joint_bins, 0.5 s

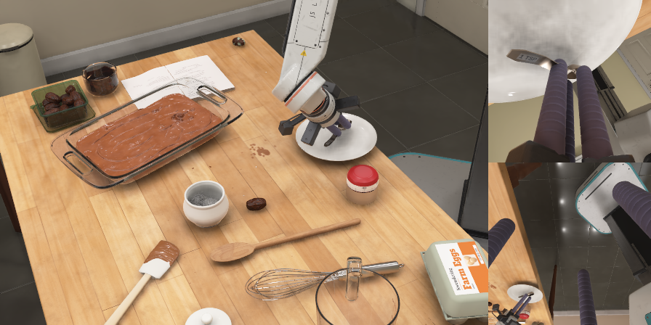R joints 124 21 77 113 91 94 -123, 433 42 252, 0 0 -100, 0 -100 0, 116. L joints 143 42 -52 101 35 -79 -9, 244 560 37, -21 -61 -76, 72 -62 30, 14. Torso joints 787. Camera -8 1716 892, 30 -72 -63, -94 -35 -5

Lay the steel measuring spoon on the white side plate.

128 128 128 128 128 128 128 255 126 136 131 123 128 125 125 0 128
